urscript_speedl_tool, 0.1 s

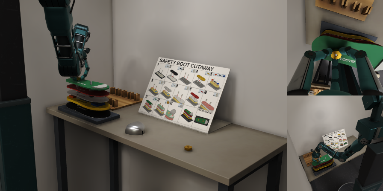R -327 424 1851, 0 100 0, 51 0 -86, 22, tips 0 -17 152, 18 11 152, -17 10 152. Base. Camera 662, 0 27 96, 100 0 0

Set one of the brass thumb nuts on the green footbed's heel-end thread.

speedl(in_tool([0.003, -0.002, 0.000, 0.00, -0.01, 0.63]), a=5)
rq_move(242)
set_thumb([0.000, 0.000, 0.000])
set_index([0.000, 0.000, 0.000])
set_middle([0.000, 0.000, 0.000])
set_base([0.000, 0.000, 0.00])
